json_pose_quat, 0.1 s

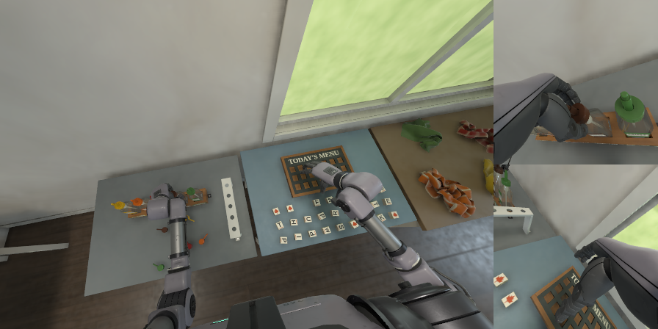R 350 -330 1092, 0 0 -100, 91 42 0, 96, tips 15 -12 123, 26 105 124, 5 106 125, -16 106 122, -40 102 103. L 449 319 956, -1 -2 -100, -91 -41 2, 42, tips 15 -18 124, 23 -75 126, 5 -75 125, -11 -40 66, -27 -38 60. Base. Camera 215 -11 1789, 35 -7 -93, -20 -98 0
{"right": {"position": [0.350, -0.330, 1.092], "rotation": [0.000, 0.538, 0.843, -0.001], "gripper": 0.096, "thumb": [0.015, -0.012, 0.123], "index": [0.026, 0.105, 0.124], "middle": [0.005, 0.106, 0.125], "ring": [-0.016, 0.106, 0.122], "little": [-0.040, 0.102, 0.103]}, "left": {"position": [0.449, 0.319, 0.956], "rotation": [0.010, 0.840, -0.543, 0.000], "gripper": 0.042, "thumb": [0.015, -0.018, 0.124], "index": [0.023, -0.075, 0.126], "middle": [0.005, -0.075, 0.125], "ring": [-0.011, -0.040, 0.066], "little": [-0.027, -0.038, 0.060]}, "base": [0.000, 0.000, 0.000]}

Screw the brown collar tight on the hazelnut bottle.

{"right": {"rotation": [0.000, 0.538, 0.843, 0.000]}, "left": {"position": [0.450, 0.319, 0.956], "rotation": [0.002, 0.952, -0.307, 0.000], "middle": [0.005, -0.076, 0.125], "little": [-0.027, -0.038, 0.059]}}
